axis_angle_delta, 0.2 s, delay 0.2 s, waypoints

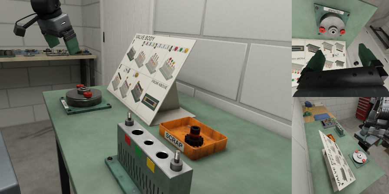R 396 221 224, 37 23 -90, -29 95 13, 94. Camera 154 -492 297, 62 72 -33, 77 -64 4

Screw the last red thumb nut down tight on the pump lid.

done
